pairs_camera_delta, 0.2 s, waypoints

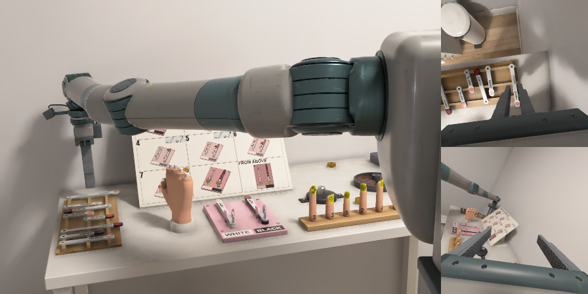R 523 -192 1230, -89 -1 45, 36 -61 70, 128. L -354 95 1414, 5 97 26, -23 -24 94, 20. Camera 498, -4 -96 -26

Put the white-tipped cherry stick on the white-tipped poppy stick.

R: position x=+0 y=+0 z=+0 rotation rx=+0.1 ry=+0.0 rz=+0.1 | L: position x=+1 y=+0 z=+0
